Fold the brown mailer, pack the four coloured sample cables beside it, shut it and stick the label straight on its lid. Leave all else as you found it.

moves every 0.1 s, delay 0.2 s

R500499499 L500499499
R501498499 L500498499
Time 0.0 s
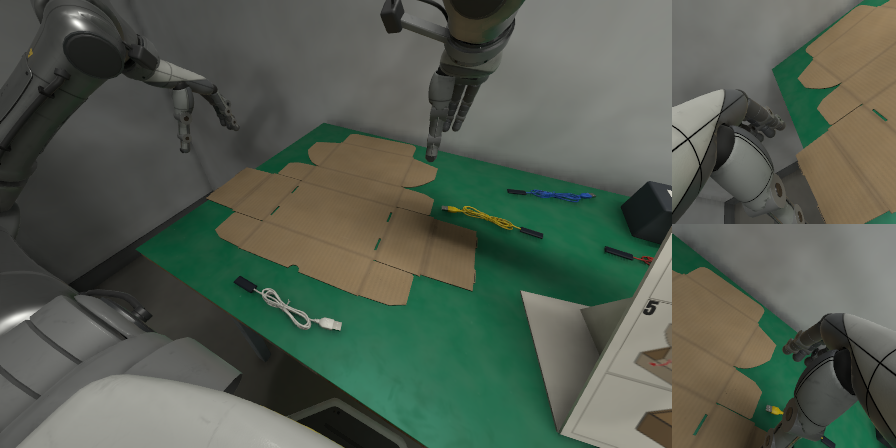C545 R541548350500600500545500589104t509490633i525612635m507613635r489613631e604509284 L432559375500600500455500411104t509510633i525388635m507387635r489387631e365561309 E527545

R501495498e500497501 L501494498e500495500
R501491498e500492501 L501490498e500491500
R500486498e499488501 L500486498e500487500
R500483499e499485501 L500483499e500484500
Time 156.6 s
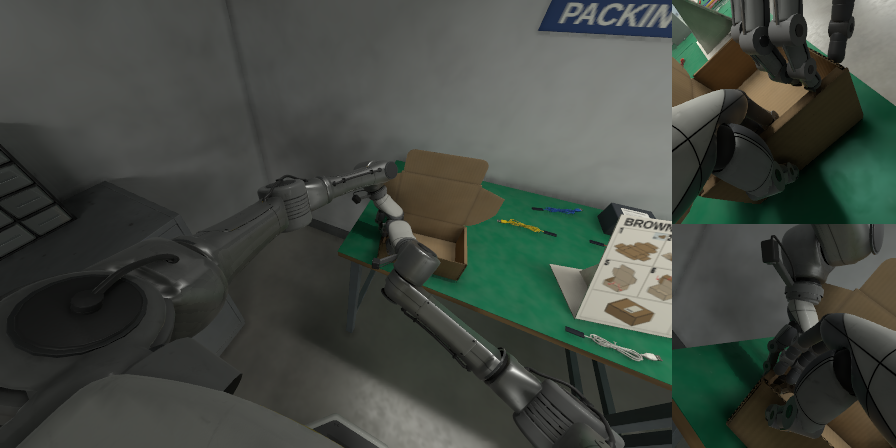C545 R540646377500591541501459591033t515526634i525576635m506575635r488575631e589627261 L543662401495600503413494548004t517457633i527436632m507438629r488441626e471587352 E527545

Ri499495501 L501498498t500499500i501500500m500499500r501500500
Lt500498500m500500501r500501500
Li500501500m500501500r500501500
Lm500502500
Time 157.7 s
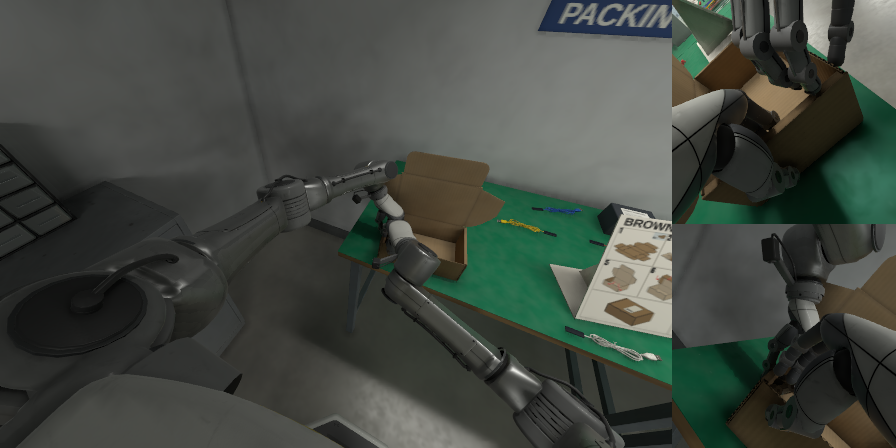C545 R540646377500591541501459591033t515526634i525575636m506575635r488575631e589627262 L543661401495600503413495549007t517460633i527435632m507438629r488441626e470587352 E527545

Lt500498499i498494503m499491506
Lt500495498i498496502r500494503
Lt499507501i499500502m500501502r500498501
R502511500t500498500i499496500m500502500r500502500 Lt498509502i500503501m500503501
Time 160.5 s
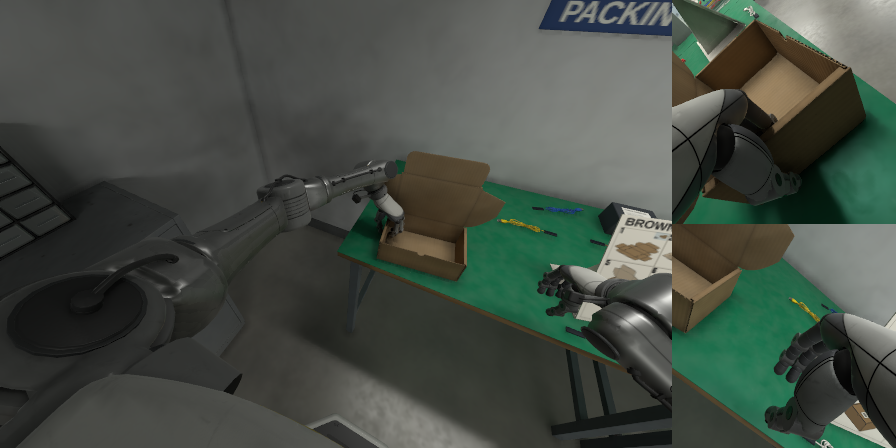C545 R625633318501600503538497592037t514524634i525577635m506577635r488577631e635605210 L543661400495600502413495548017t516466635i525433636m506433636r488432632e470587351 E527545

R550504480498503500500
R551506482e507482482
R550507483
R550507483
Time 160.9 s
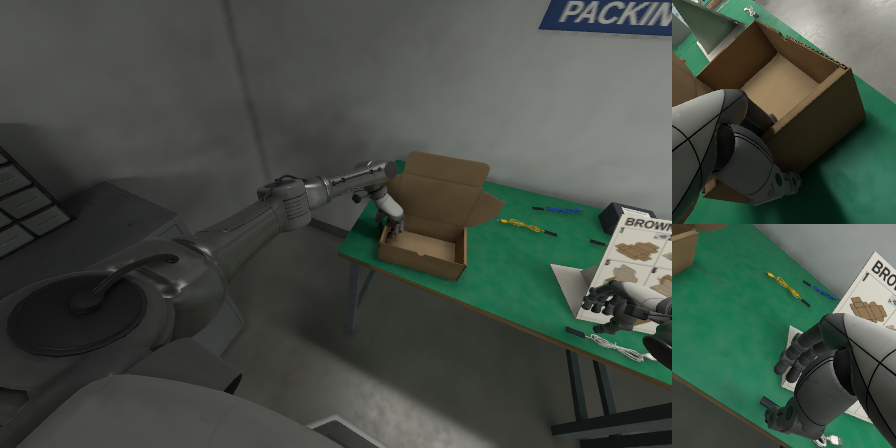C545 R647635309500600500543500590037t514524634i525577635m506577635r488577631e638598199 L543661401495600502413495548017t516466635i525433636m506433636r488432632e470587351 E527545

R550508483
R542506486
R523503492
hold
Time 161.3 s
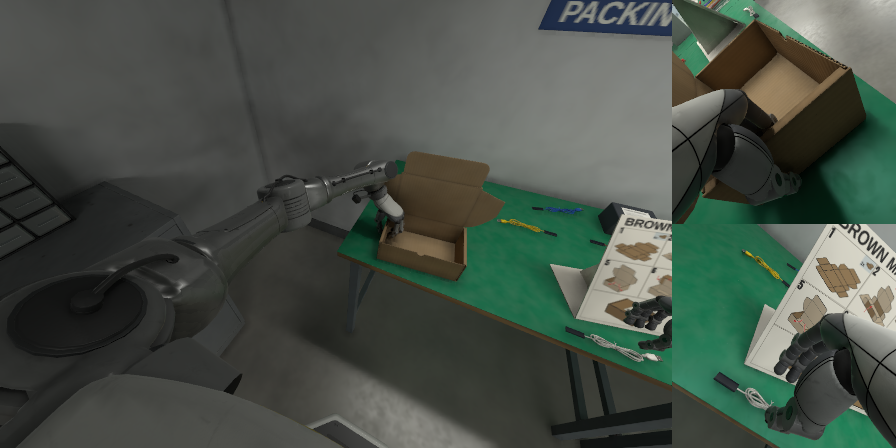C545 R669639302500600500543501590037t514524634i525577635m506577635r488577631e641591192 L543662401495600503413494548017t516466635i525433636m506433636r488432632e470587351 E527545

hold
hold
hold
R498499500
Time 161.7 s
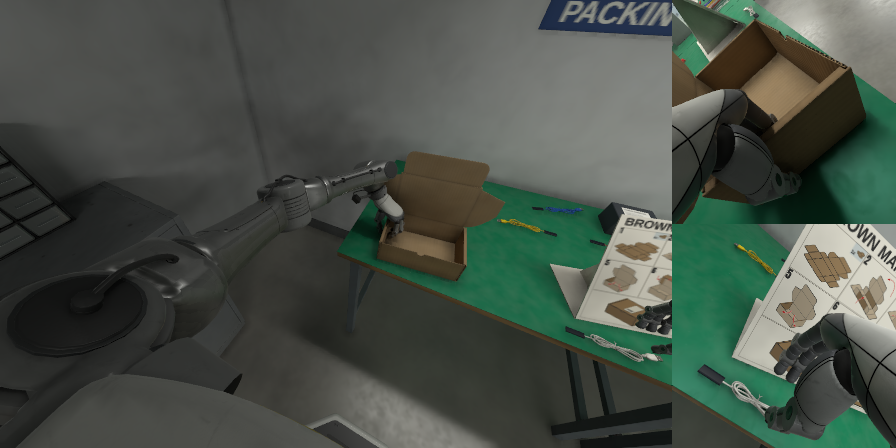C545 R672639301500600500543500590037t514524634i525577635m506577635r488577631e641590191 L543662401495600502413495548017t516466635i525433636m506433636r488432632e470587351 E527545

R497498500
R497498500
hold
R498499500
hold
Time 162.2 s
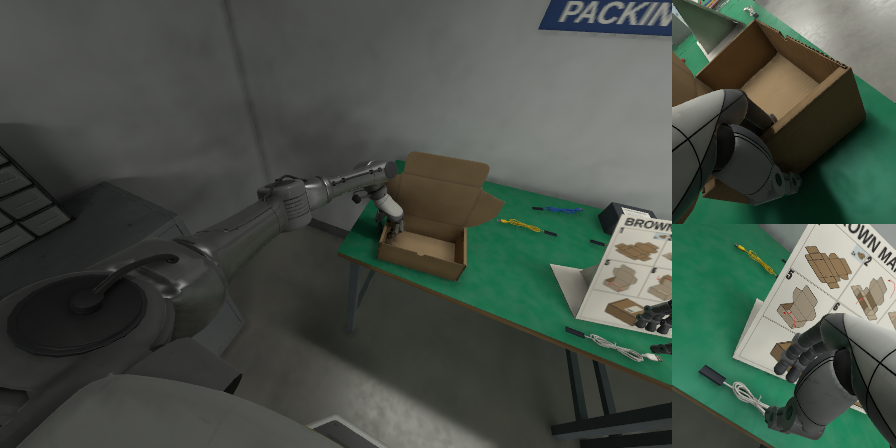C545 R672639301500600500543500590037t514524634i525577635m506577635r488577631e641590191 L543662401495600502413495548017t516466635i525433636m506433636r488432632e470587351 E527545

R499503501 Lt500501500i500499500m500499500r500499500
R501519506 L498497498t499504500i500495500m500495500r500495500
R503534511500501500500 L498496497t499508500i500492500m500492500r501492500
R503538511 L498496497t498510500i500490500m500490500r501490500
R502533508501501499500 L498494496t499509500i500491500m500491500r500492500
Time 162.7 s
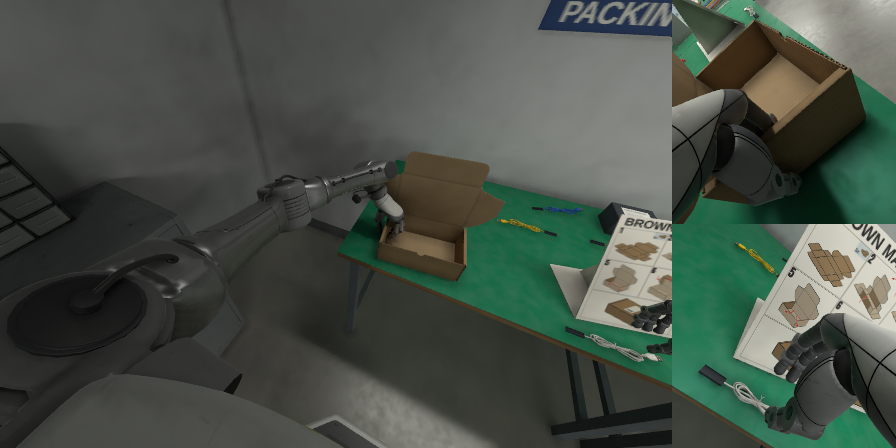C545 R672643303500600500543500590037t514524634i525577635m506577635r488577631e640592193 L543661401495600503413494548020t516468635i525431636m506431636r488430632e469587351 E527545

R501528504 L496486494i500495500m500495500
R499524501 L495478491
R498521500 L495471490
R499518500 L495465491e483486507
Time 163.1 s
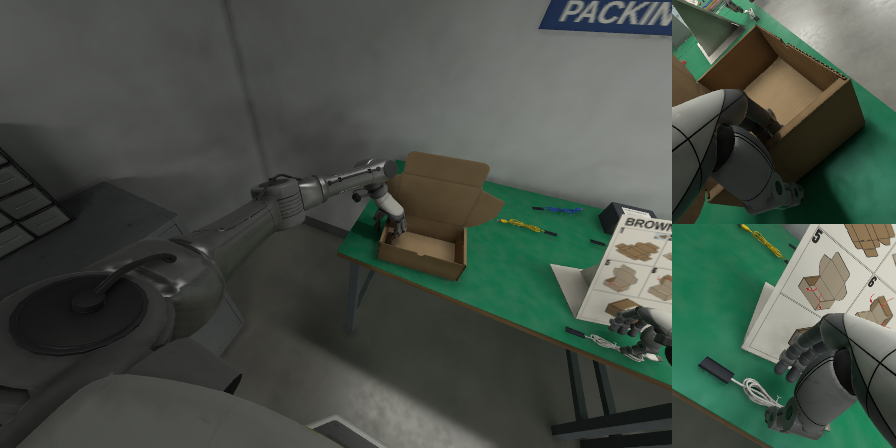C545 R674658306500600500544500590037t514524634i525577635m506577635r488577631e636601198 L542658399495600503413494548042t514478635i525420636m506420636r489420632e464587352 E527545

R499510500 L496461492e486482508
R499502499 L497464493e490484506
L497478495
Rt500501500
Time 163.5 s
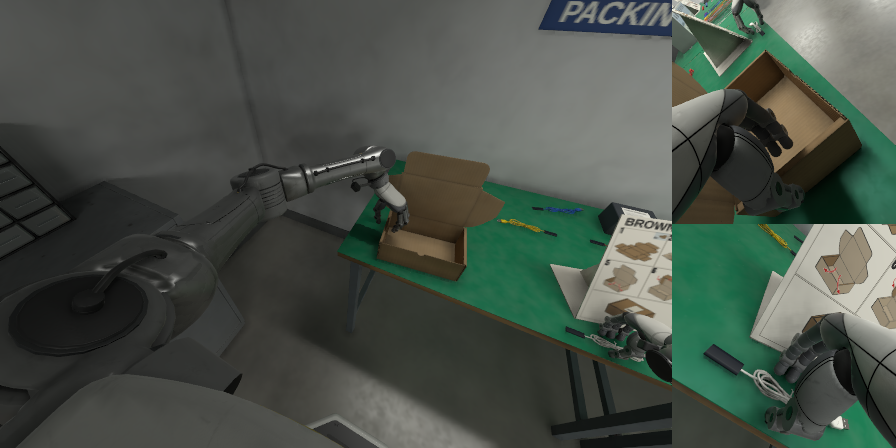C545 R674665307500600500544500590037t514524634i525577635m506577635r488577631e635605200 L541644396495600503413494548043t514479635i525420636m506420636r488419632e455582355 E527545

Rt500505500i499498500m500499500
Rt500507499i499497499m500498499
Rt501509498i499495499m500497499r500494500 L498497499500498499500
Rt501515497i500493499m500496499 L488491495500489499500
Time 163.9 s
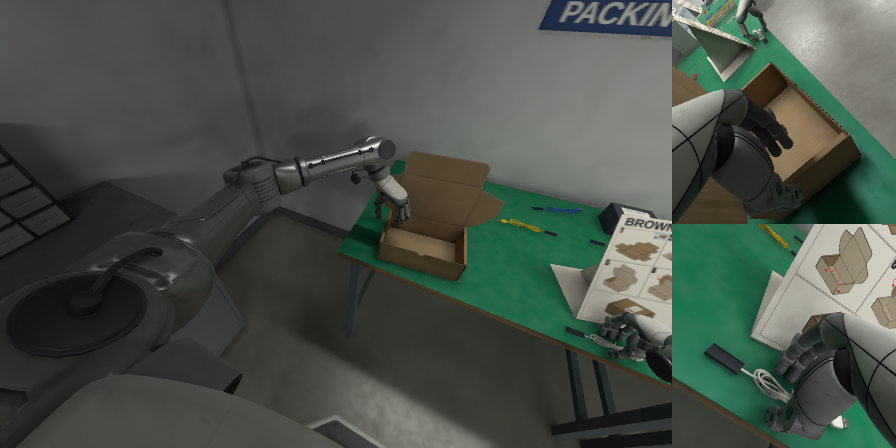C545 R674665307500600500544500590036t514524634i525577635m506577635r488577631e635605200 L541639395495600503413494548043t514479635i525420636m506420636r488419632e453579356 E527545

Rt501515497i500494499 L478486492500480498500
Rt500511498i500494499m500497500r500498500 L473484490499477497500
Rt499507499i500494499m500496500r500497500 L472483488499476497500
R499500499t499505499i500494499m500496500r500496500 L473485487499476498500
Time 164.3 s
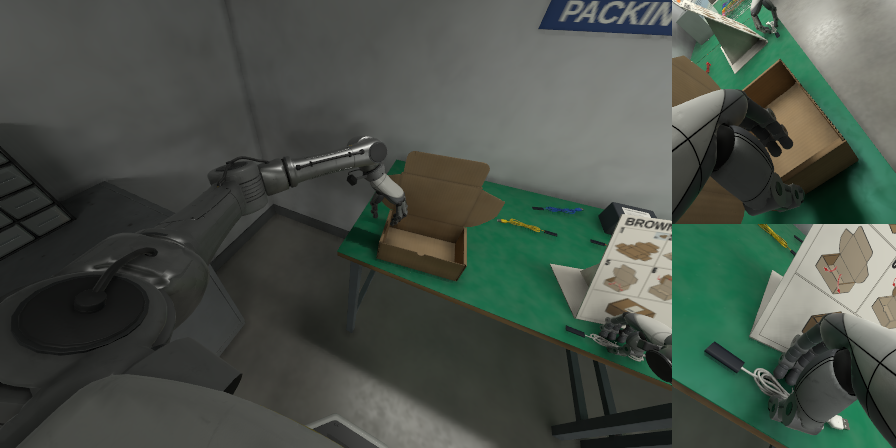C545 R674665307500600500544499590018t517537631i524571634m506572634r488572631e634605200 L536636393496600502406495534043t514479635i525420636m506420636r488419632e442580356 E527545

Rt499506499i499494499m500496500r500496500 L472488485499476498500
Rt499507498i499493499m500497500r500496500 L471493483499476498500
Rt500508498i499493499m500497500r500497499 L469497480500476499500
Rt500509497i499492498m500497499r500497499 L468501478500476500500
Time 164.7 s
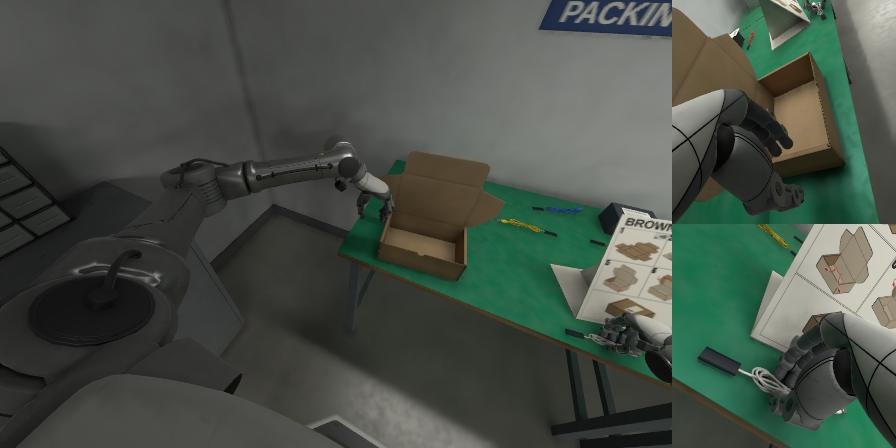C545 R674665307500600501544499590012t517540632i525568634m506568634r489569632e635605200 L525630388499600500400499499043t514479635i525420636m506420636r488419632e421579352 E527545

Rt500509497r500497499 L468503477500476500500
Rt500510497i499491498r500498499 L468503477499476500500
Rt500510497m500498500 L468503477499476500500
Rt500510497 L468504477500476501500
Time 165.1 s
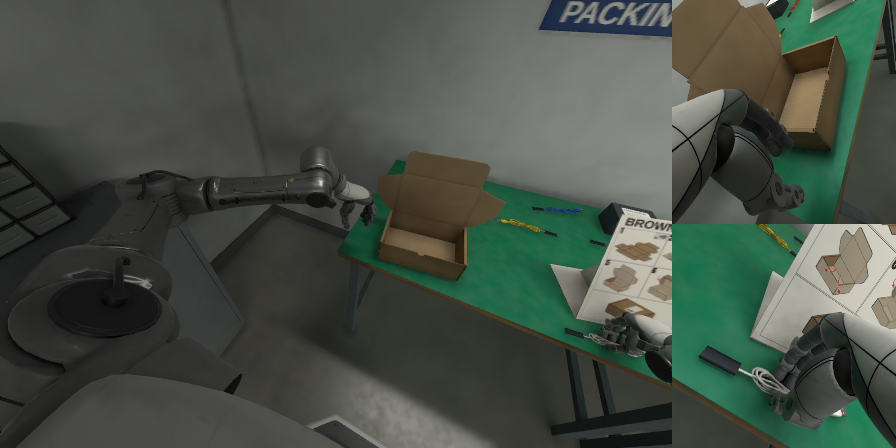C545 R674665307500600501544499590011t517540632i524568634m506566634r488567632e635605200 L512629379500600501407500464043t514479635i525420636m506420636r488419632e404581344 E527545

Rt500511497r500499500 L471504479500479501500
Rt500511496i500491497m500497499 L482502487500487501500
Rt500512496
Rt500512496i499490497r500498499
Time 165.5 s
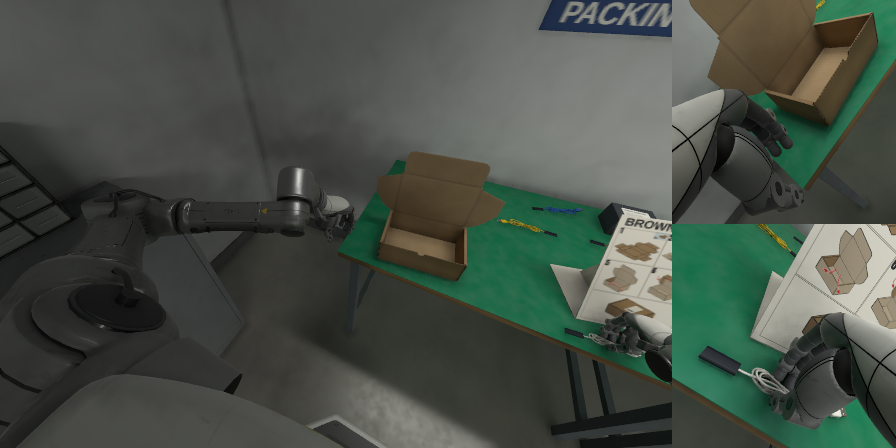C545 R674665307500600501544499590010t517540632i524567635m506565634r488567631e635605200 L500630369501600500424501435043t514479635i525420636m506420636r488419632e393585335 E527545

Rt500512496
R499499499t500512496i499491498
R499489499t500512496m500498500r500499500 L499499499
R497476499t500512496
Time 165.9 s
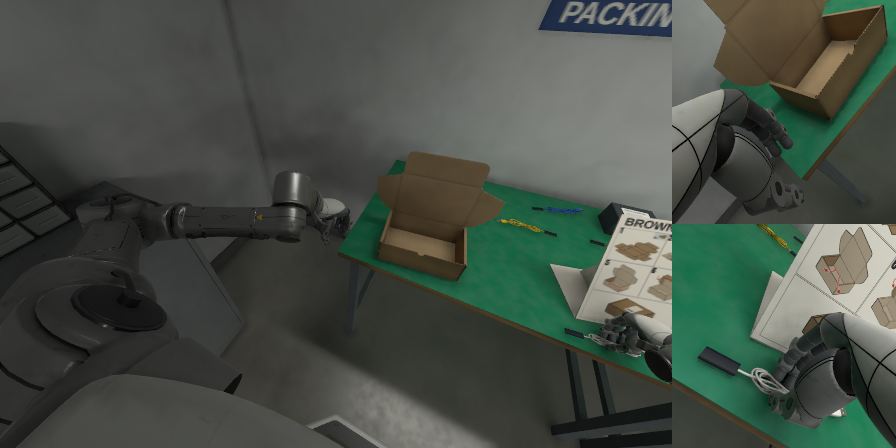C545 R674665307501600501544499590010t517540633i525567635m506565634r488567631e635605200 L498631369500600500427500432043t514479635i525420636m506420636r488419632e392585334 E527545

R490461501t500510497i499492498
R481454502t500508498i499493498m500499500r500499500
R475453505t500510497i499492498m500498499
R469457509t500512496i499491497
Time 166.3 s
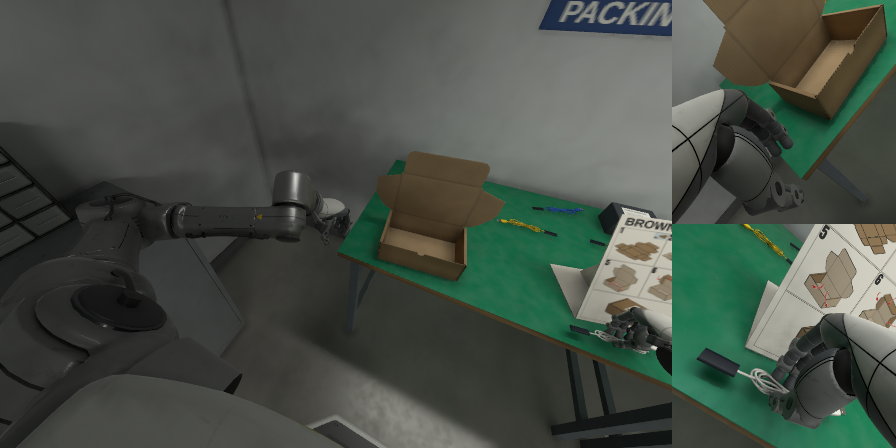C545 R672656307501600501544499590010t517539633i525567635m506565635r488567632e637601198 L498630368500600500427500432043t514479635i525420636m506420636r488419632e391585334 E527545

R462468515499499501500t500514495m500497499r500498499e505493513
R456480520499498501500t500514495
R453489524500497501500t501515495i499490497m500497499
R452493526500497500500t501515495
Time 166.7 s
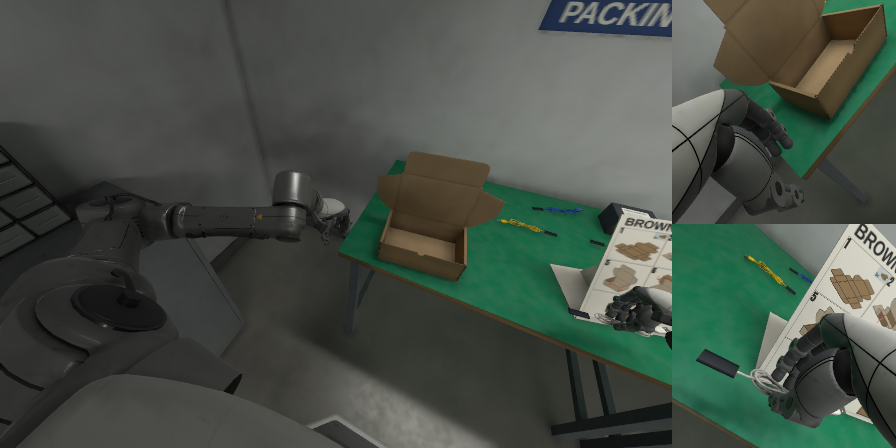C545 R660639311501600500544499590010t517539633i525566635m507565635r488567632e640597200 L498630369500600500427500432043t514479635i525420636m506420636r488419632e392585334 E527545

R451495526500497500500t501515495r500499500
R452497525500497501500t501514495
R452497525500497501500t501514495
R453496526500497500500t501514495
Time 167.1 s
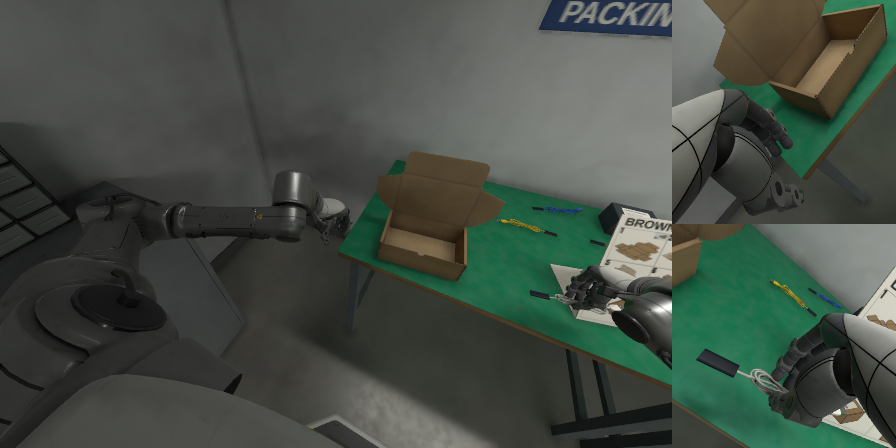C545 R640636322501600500540500591010t517540633i525566636m507565635r488567632e637602211 L498631368500600500427500432043t514479635i525420636m506420636r488419632e392585334 E527545

R453496527t501514495
R454497528500498500500t501514495
R456498530t501514495i498489496
R457499533t501514495
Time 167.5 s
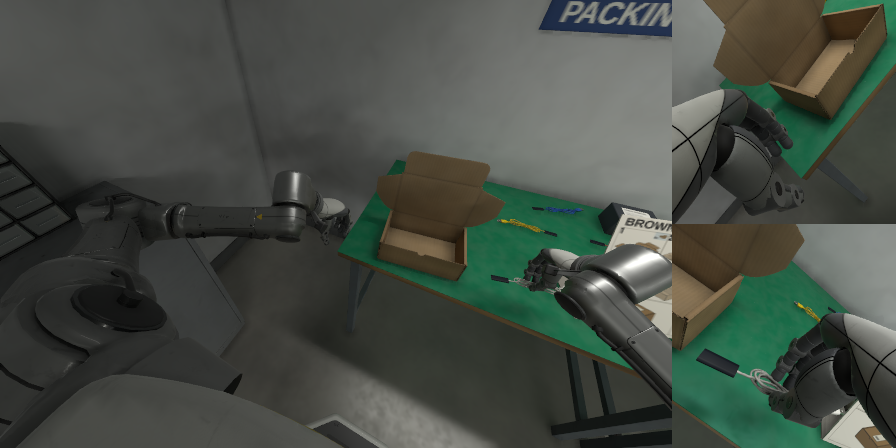C545 R620635333500600500537500593010t517540633i525566636m507565635r488568632e632607226 L498631368500600500427500432043t514479635i525420636m506420636r488419632e392585334 E527545

R459500534t501514495e478503543
R459499534t501515495e477500542
R460499534t501515495
R460500535t501515495
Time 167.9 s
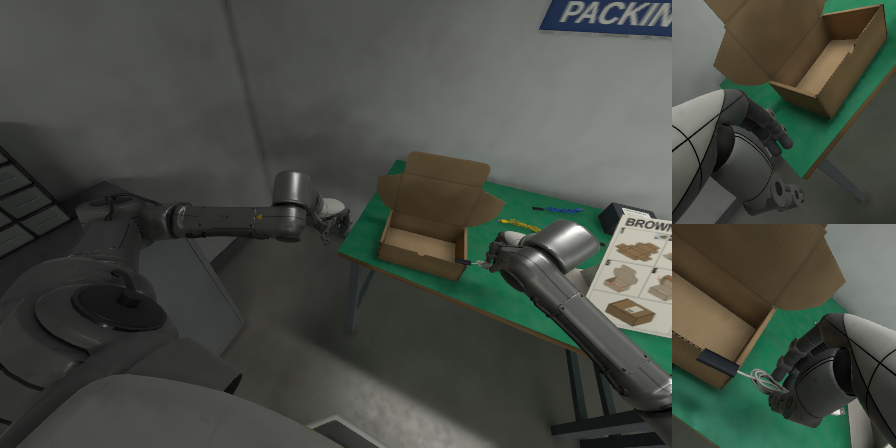C545 R601635347500600499536500593010t517540633i525566635m507565635r488567632e623610244 L498631368500600500427500432043t514479635i525420636m506420636r488419632e392585334 E527545

R461499535t501515495
R460499535t501515495
R460500534t501515494
R463504533t501515494e469492532
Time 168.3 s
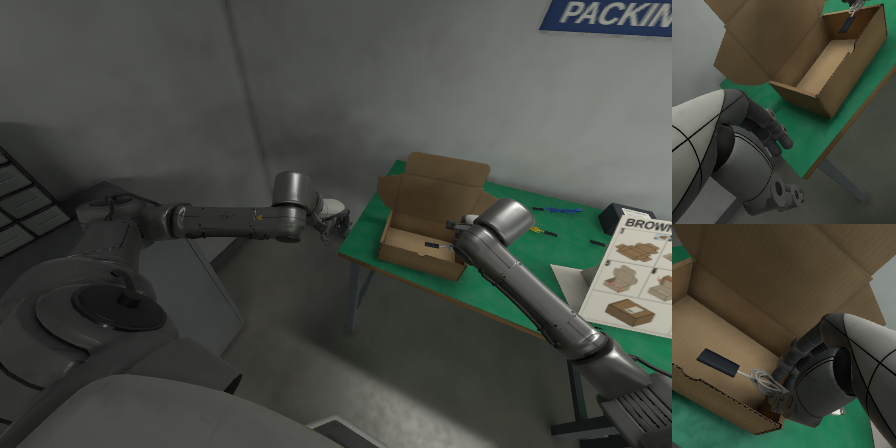C545 R584635363500600499536501593010t517540633i525566635m507565635r488567632e611610262 L498631368500600500427500432043t514479635i525420636m506420636r488419632e392585334 E527545

R472514527t501515494e474496523
R482527519t501515495e478503512
R492537509t501515495e484510501
R499542502t501515495e489514494
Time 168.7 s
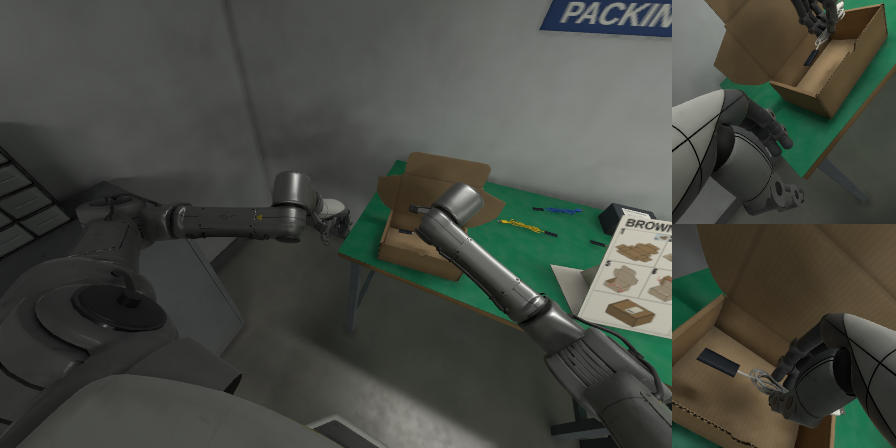C545 R569638377500600499536501593010t517540633i525566635m507565635r488567632e599607275 L498631368500600500427500432043t514479635i525420636m506420636r488419632e392585333 E527545

R502543499t501515494e491515492
R502540498t501515494e492513493
R501530498t501515494 L500499499
R501519498t501515494
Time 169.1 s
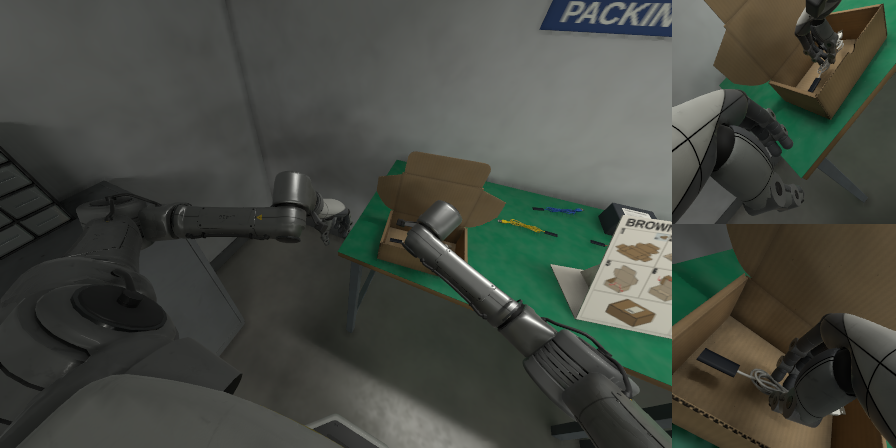C545 R566655380500600499536501593010t517540633i525566635m507565635r488567632e593612275 L498631368500600500427500432043t514479635i525420636m506420636r488419632e392585334 E527545

R502509498t501515494
Rt500510497i499491498m500498500r501500500
Rt501511496i499491497
Rt501513496i499490497m500498499r500499500
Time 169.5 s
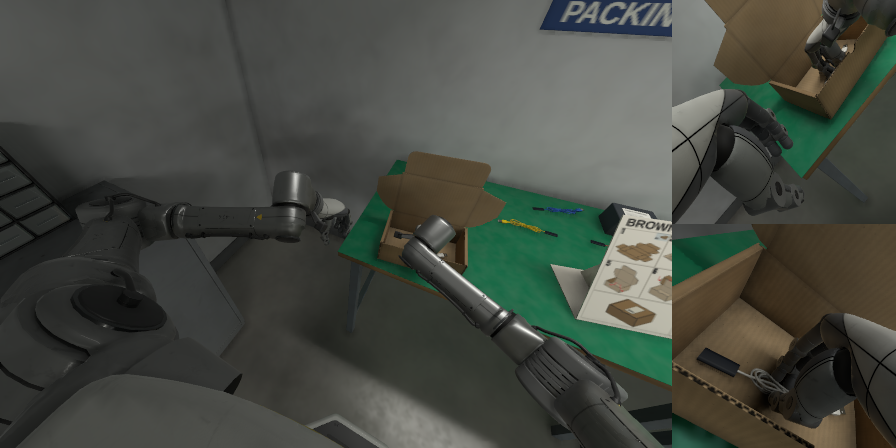C545 R567664380500600500536500593010t517540633i525566635m507565635r488567632e591615273 L498631368500600500427500432043t514479635i525420636m506420636r488419632e392585333 E527545

Rt501515495m500497499 E497500
Rt501515495 E479500
Rt501515494 E449500
Rt501515495i498490497 E417501
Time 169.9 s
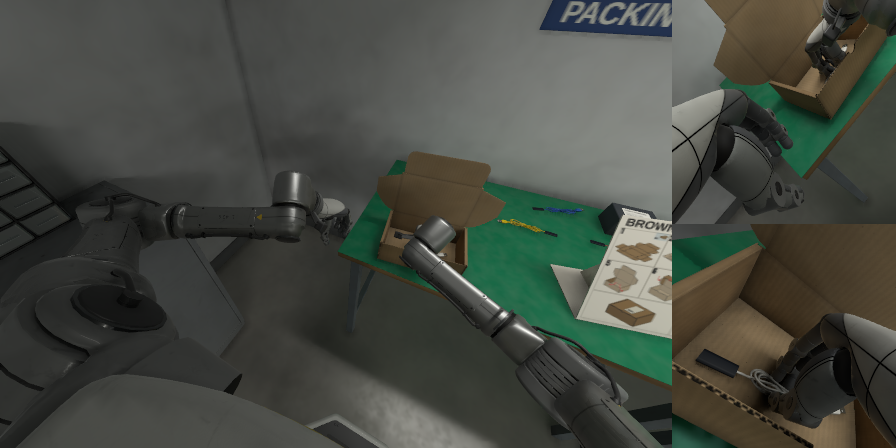C545 R566664381500600500536500593010t517539633i525566635m507564635r489567632e591615274 L498631368500600500427500432043t514479635i525420636m506420636r488419632e392585333 E527545

Rt501515495 E395501
Rt501515495 E392501
Rt501515494i499489496 E410501
Rt501515494 E442500
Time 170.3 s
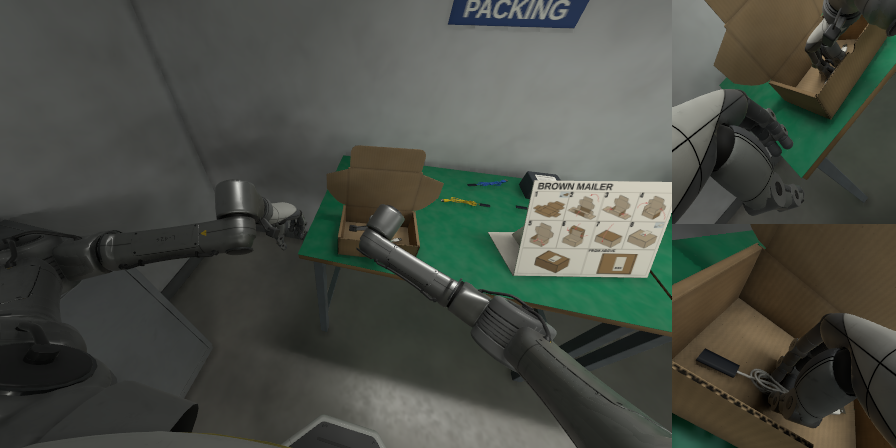C545 R522664394500600500508500600010t517539633i524566636m507565635r489568632e575615298 L459631363500600500449500414043t514479635i525420636m506420636r488419632e367585300 E511545

Rt501515494
Rt501515495
Rt501515495
Rt501515495
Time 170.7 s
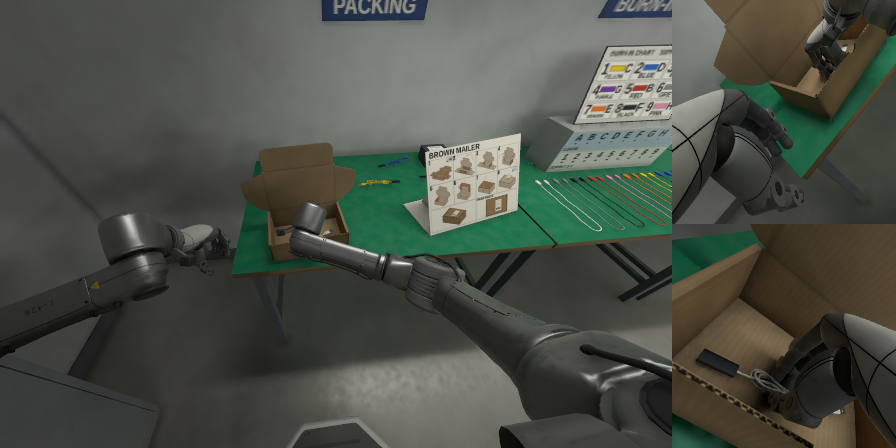C545 R470664393500600500477500597010t517539633i525566635m507564635r489568632e550615318 L420631344500600500478500403043t514479635i525420636m506420636r488419632e352585256 E493545

Rt502515495
Rt502515495
Rt501512496i499492498m500498499
Rt500504499i500497499m500499500r500499500
Rt500499500i500501500m500501500r500501500
hold
Rt500499500i500501500m500501500r500502500
Ri500501500m500502500
Rt500498500i500504500m500504500r500503500
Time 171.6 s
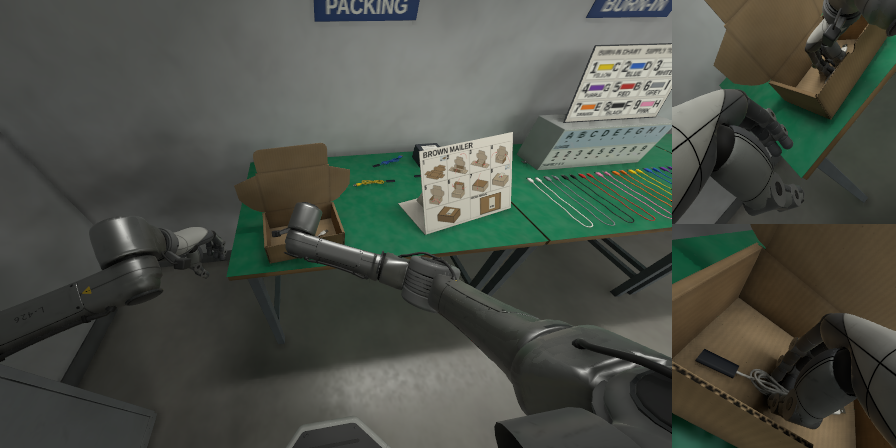C545 R468664393500600500476500597013t516537633i525567635m507565635r489569632e549615319 L419631343500600500479500402043t514479635i525420636m506420636r488419632e352585254 E492545

Rt499492500i500508500m500510500r500506500
R501499499t498490500i500511500m500510500r500506499
R501499499i500510500m500509500
Ri500507500m499504500
Rm500499500
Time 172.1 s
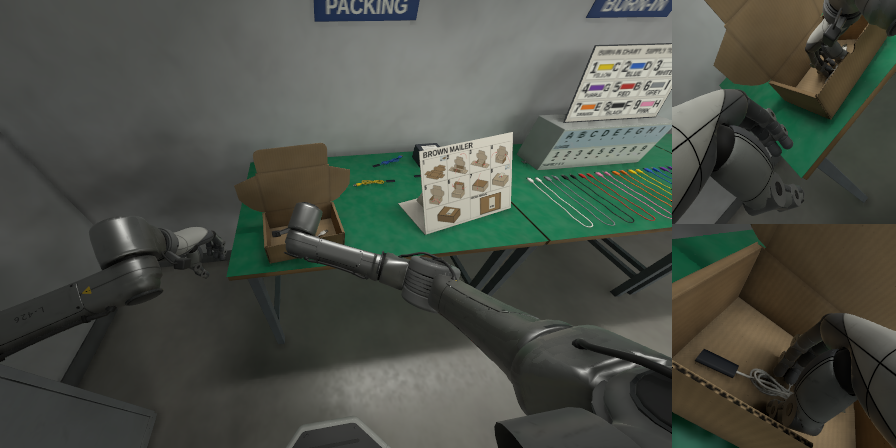C545 R468664393500600500476500597030t515529633i525576635m507575635r489575632e549615319 L419631343500600500479500402043t514479635i525420636m506420636r488419632e352585254 E492545

Rt500500501i500501501
Rt500500501
Ri500502500
Ri500497500
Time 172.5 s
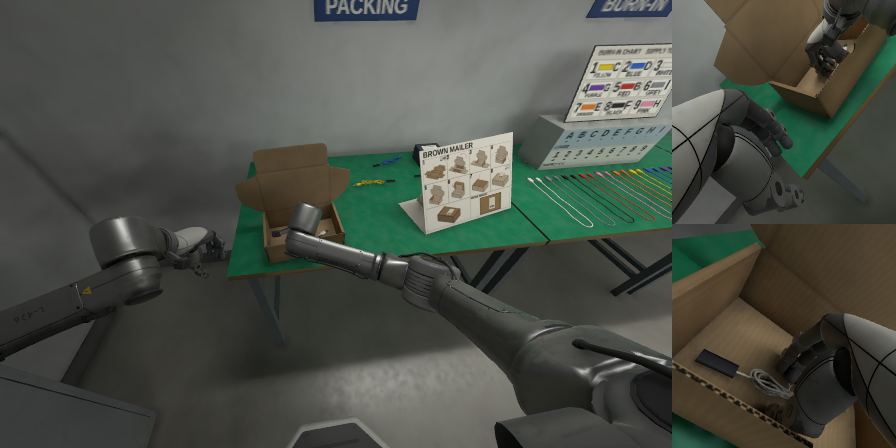C545 R468664392500600500476500597035t515527634i525580635m507576635r489576631e549615319 L419631343500600500479500402043t514479635i525420636m506420636r488419632e352585254 E492545

R501497499t500503499
R501488499t501508498i500494499m500498499
R501476500t500499500i500497500m499500500
R501463499
R501454499m500501501
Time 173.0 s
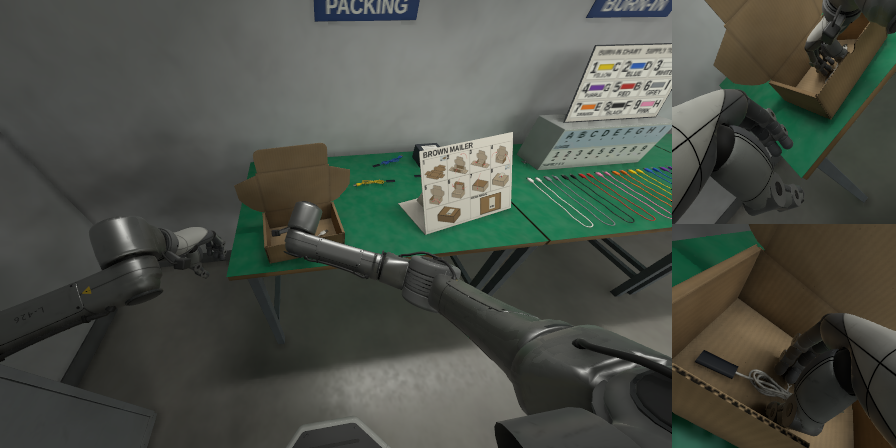C545 R469662392500600500476500597029t515530633i525576635m507575635r489576631e550615319 L419631343500600500479500402043t514479635i525420636m506420636r488419632e352585254 E492545

R501449499e501481514
R504449498500499500500e504480515
R521466490500498500500e521492506
R540484483500496500500
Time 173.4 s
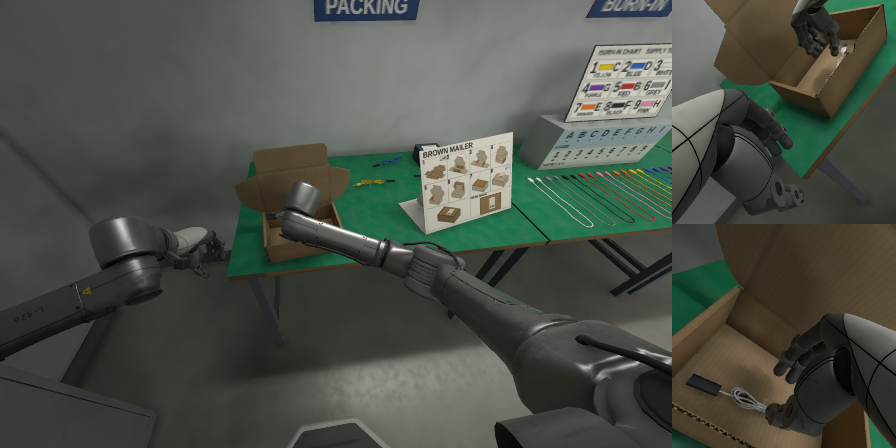C545 R468644392500600500476499597032t515527634i525575636m506575635r489576631e551609323 L419631343500600500479500402043t514479635i525420636m506420636r488419632e352585254 E492545

R551495478499495500500
R552496478499495500500
R551496478499496500500
R550497478499496499500e550502485
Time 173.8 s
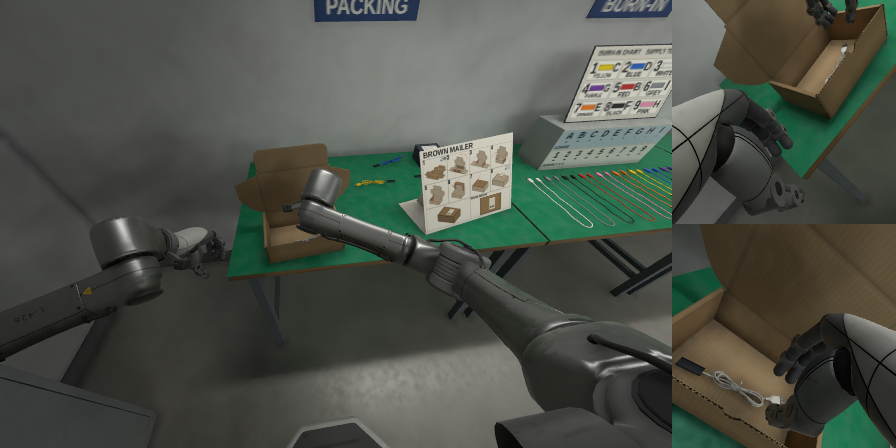C545 R482635386500600501471499596032t515527634i525575636m507575635r489576631e566610322 L419631343500600500479500402043t514479635i525420636m506420636r488419632e352585254 E492545

R550497478499495499500
R551496478499495500500
R552496478499495500500
R552496477499495499500
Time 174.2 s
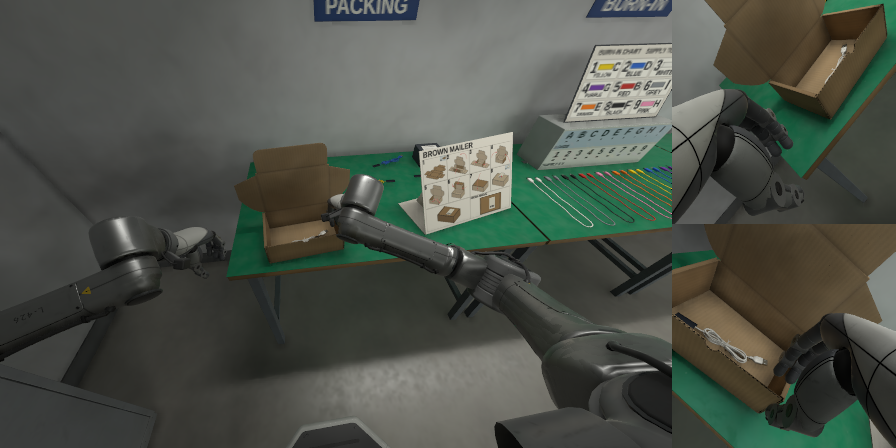C545 R503633378500600501465499594032t515527634i525575636m507575635r489576631e588612315 L419631343500600500479500402043t514479635i525420636m506420636r488419632e352585254 E492545

R551496477499496499500
R550497478499496500500
R550497478499495500500
R547496479499495500500
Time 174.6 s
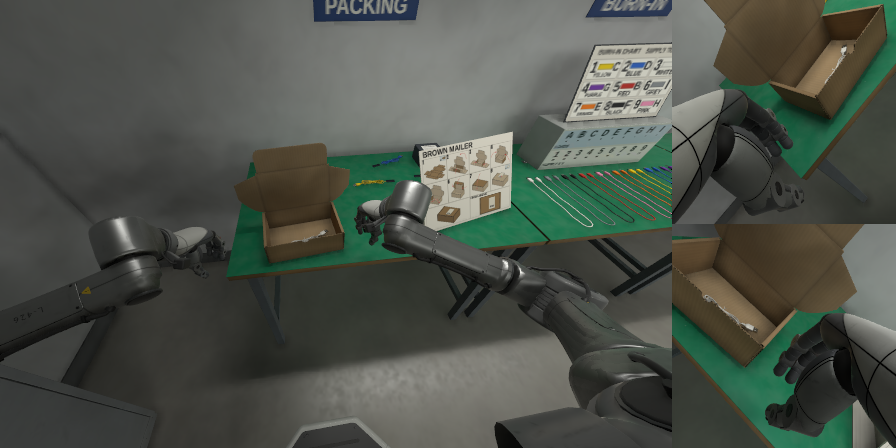C545 R524632368500600501459499591032t515527634i525575636m507575635r489576631e608609303 L419630343500600500479500402043t514479635i525420636m506420636r488419632e351585254 E492545

R530497486
R511499495
hold
hold
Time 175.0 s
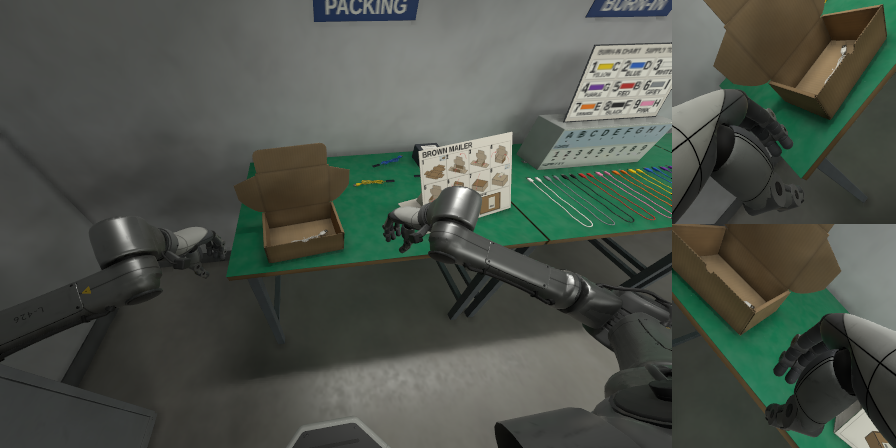C545 R541630361500600501453499588032t515527634i525575636m507575635r489576631e625603290 L419630343500600500479500402043t514479635i525420636m506420636r488419632e351585255 E492545

R500499499
hold
R502499498
R503499499
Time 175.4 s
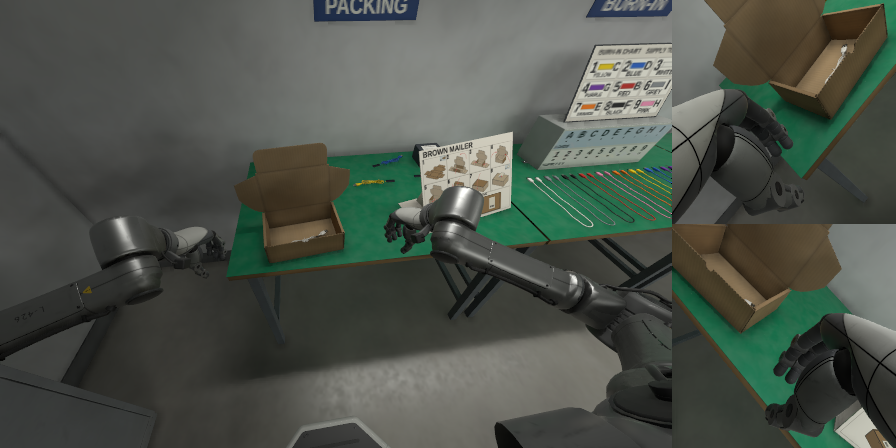C545 R542631361500600500453500588032t515527634i525575636m507575635r489576631e626603290 L419631343500600500479500402043t514479635i525420636m506420636r488419632e352585254 E492545

hold
hold
hold
R500498499 L500498499
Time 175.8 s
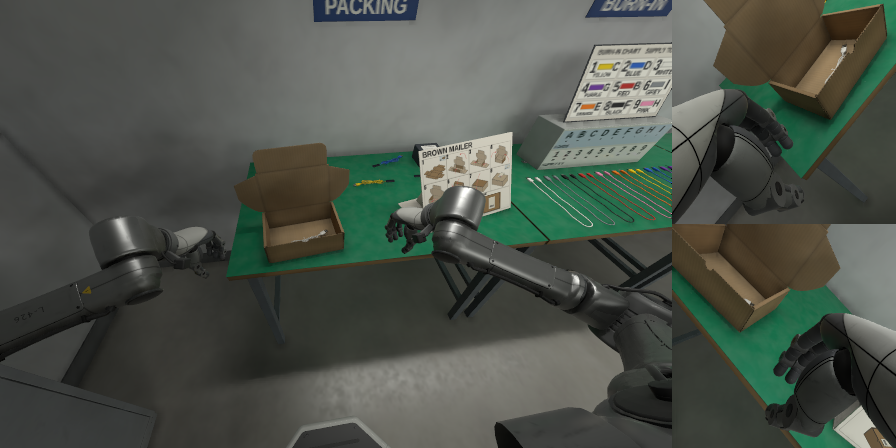C545 R543631361500600500453500588032t515527634i525575636m507575635r489576631e626602290 L419631343500600500479500402043t514479635i525420636m506420636r488419632e351585254 E492545

R500494499e500492501 L500493499e500493501
R500487499e500484501 L500486499e500486501
R501479499e500479501 L500480499e501480501
R501474498e500477502 L501475498e500477502
R500472498e500476503 L501471499e500475503
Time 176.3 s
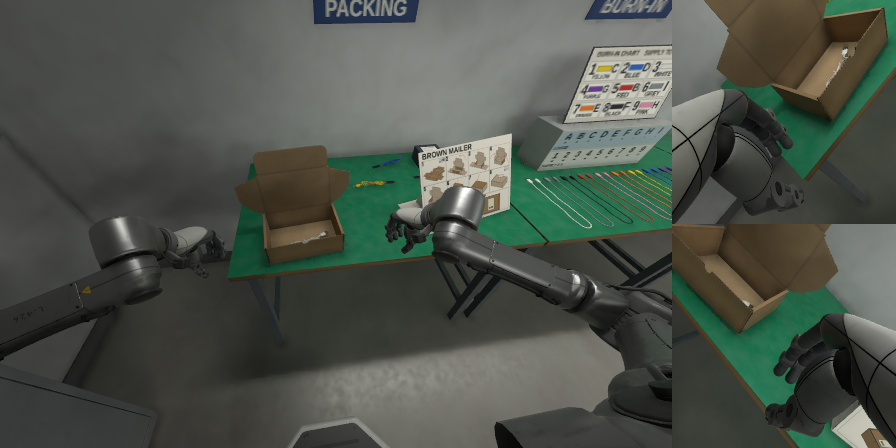C545 R542631361500600500453500588032t515527634i525575636m507575635r489576631e626602290 L419630343500600500479500402043t514479635i525420636m506420636r488419632e351585254 E492545

R500475499e499478503 L500475499e500478502
R500478500e499480502 L500478499e500480501
R500479499e499480501 L500479499e501480501
R500479499e499479501 L500479499e501480501
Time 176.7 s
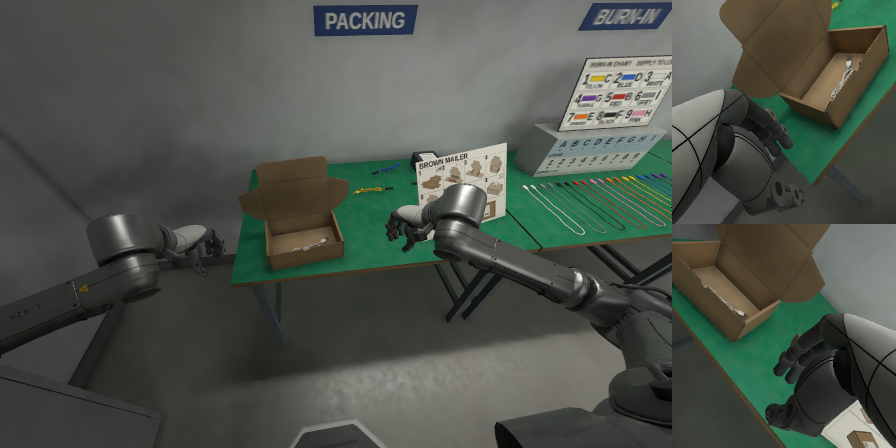C545 R543629361500600500453500588032t515527634i525575636m507575635r489576631e626601290 L419629343500600500479500402043t514479635i525420636m506420636r488419632e351584255 E492545

R500478498e499479501 L500479499e501480501
R500478499e499480501 L500478499e501480501
R500478499e499479501 L500478499e501479501
R501478499e499479501 L501478499e501479501
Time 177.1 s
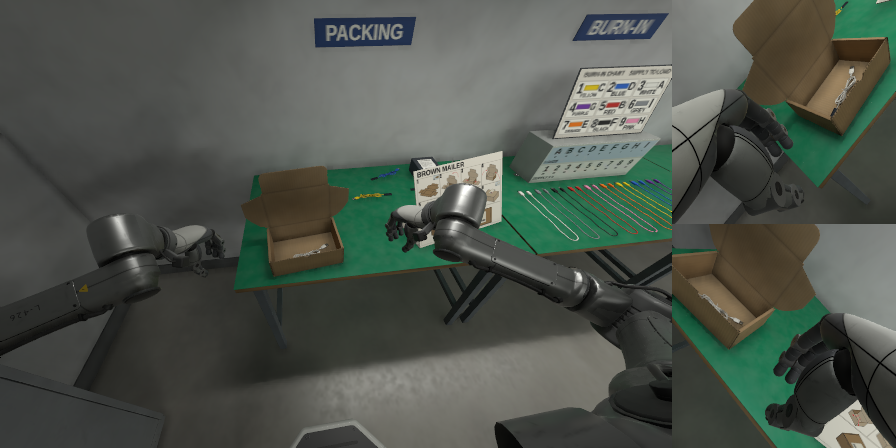C545 R543629361500600500453500588032t515527634i525575636m507575635r489576631e626601290 L419629343500600500479500402043t514479635i525420636m506420636r488419632e351584254 E492545

R501481499e499480500 L501480499e501480501
R500486499e498484499 L500485499e501484500
hold
hold
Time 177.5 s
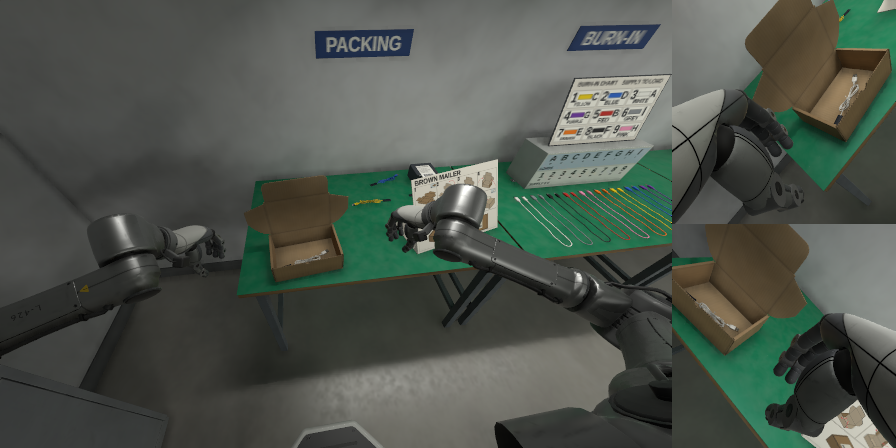C545 R543630361500600500453500588032t515527634i525575636m507575635r489576631e626601290 L419629343500600500479500402043t514479635i525420636m506420636r488419632e351584255 E492545

hold
hold
hold
hold
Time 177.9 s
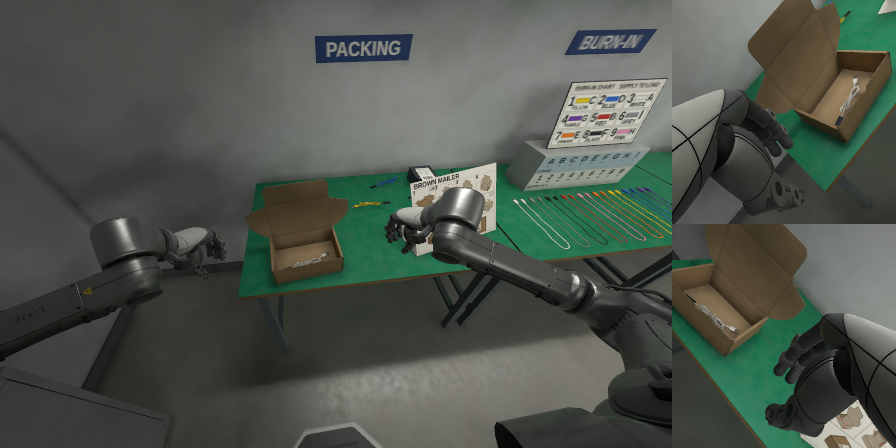C545 R542631361500600500453500588032t515527634i525575636m507575635r489576631e626602290 L419631343500600500479500402043t514479635i525420636m506420636r488419632e351585254 E492545

B504497503
B511491510
B519485517
B527479524
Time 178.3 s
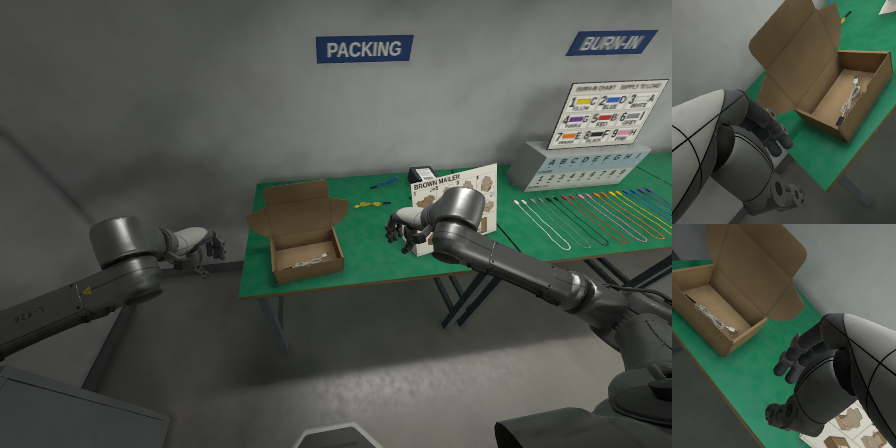C545 R543631361500600501453500588032t515527634i525575636m507575635r489576631e626602290 L419631344500600500479500402043t514479635i525420636m506420636r488419632e352585255 E492545

R503501502 B535473531
B542469537
B547465541
B551462544
